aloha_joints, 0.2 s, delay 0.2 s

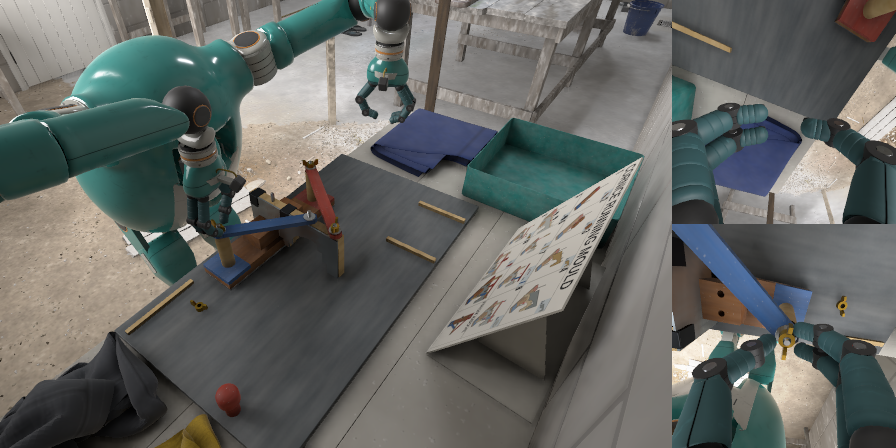R joints 133 73 -84 139 -68 80 -11, 329 -133 151, -1 0 -100, 22 -98 -1, 16, tips 0 -16 145, 12 17 146, -12 17 146. L joints 113 96 -65 117 -69 98 -109, 428 305 204, 0 -1 -100, -94 -35 1, 28, tips 0 24 129, 12 -22 131, -12 -22 131. Torso joints 376. Base. Camera 871 -473 686, -45 59 -67, 81 59 -2
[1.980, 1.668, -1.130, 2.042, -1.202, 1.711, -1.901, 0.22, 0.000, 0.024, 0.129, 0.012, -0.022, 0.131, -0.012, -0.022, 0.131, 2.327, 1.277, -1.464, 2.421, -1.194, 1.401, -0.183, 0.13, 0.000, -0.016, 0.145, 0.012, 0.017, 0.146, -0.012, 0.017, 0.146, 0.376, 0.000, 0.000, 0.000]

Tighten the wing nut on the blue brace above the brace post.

[1.979, 1.667, -1.131, 2.041, -1.202, 1.711, -1.901, 0.23, 0.000, 0.023, 0.129, 0.012, -0.022, 0.131, -0.012, -0.022, 0.131, 2.322, 1.276, -1.466, 2.423, -1.200, 1.398, -0.183, 0.00, 0.000, 0.006, 0.133, 0.012, -0.002, 0.138, -0.012, 0.000, 0.139, 0.376, 0.000, 0.000, 0.000]
